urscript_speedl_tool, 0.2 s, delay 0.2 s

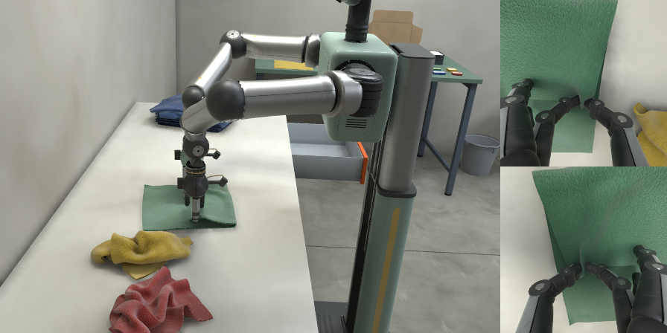R -164 798 1592, 0 100 0, 15 0 -99, 1, tips 0 -11 144, 23 80 144, 0 8 146, -23 84 143. L -131 796 1375, -1 100 0, 13 0 -99, 0, tips 0 7 145, 23 -80 144, 0 -9 146, -23 -88 141. Base. Camera 1625, 2 41 91, 100 -5 0

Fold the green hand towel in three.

speedl(in_tool([-0.001, -0.013, 0.000, 0.00, 0.00, 0.00]), a=5) # right
rq_move(159) # right
set_thumb([0.000, -0.014, -0.001]) # right
set_index([0.000, 0.019, -0.014]) # right
set_middle([0.000, 0.019, -0.001]) # right
set_ring([0.000, 0.021, -0.019]) # right
speedl(in_tool([0.000, 0.012, 0.001, 0.00, 0.00, 0.00]), a=5) # left
rq_move(186) # left
set_thumb([0.000, 0.015, 0.000]) # left
set_index([0.000, -0.031, -0.025]) # left
set_middle([0.000, -0.013, 0.000]) # left
set_ring([0.000, -0.005, -0.003]) # left
set_base([0.000, 0.000, 0.00])
